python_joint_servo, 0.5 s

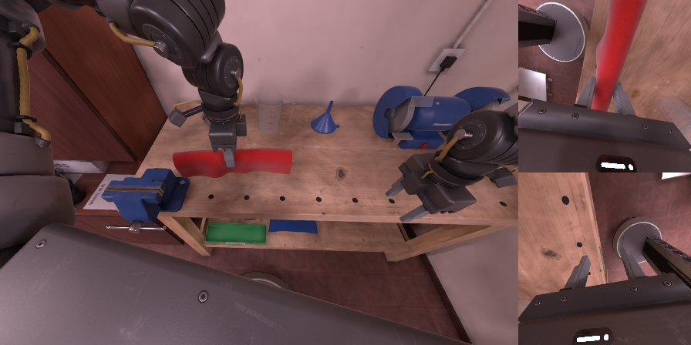R joints 129 40 -117 138 -68 19 77, 387 -260 1019, 1 1 -100, -95 -30 -1, 55. L joints 128 26 -104 130 -70 27 122, 396 161 1067, 0 0 -100, 96 29 0, 32. Torso joints 704. Base. Camera 123 18 1392, 59 15 -80, 24 -97 0
right.servo_j([2.256, 0.699, -2.048, 2.404, -1.180, 0.328, 1.344])
right.gripper.move(0.055)
left.servo_j([2.228, 0.449, -1.813, 2.272, -1.222, 0.479, 2.134])
left.gripper.move(0.032)
torso.move(0.704)
base.move(0.000, 0.000, 0.000)

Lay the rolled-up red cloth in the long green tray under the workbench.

right.servo_j([2.256, 0.700, -2.048, 2.405, -1.180, 0.327, 1.345])
left.servo_j([2.230, 0.449, -1.812, 2.273, -1.222, 0.482, 2.135])
left.gripper.move(0.022)
base.move(-0.022, 0.000, 0.027)
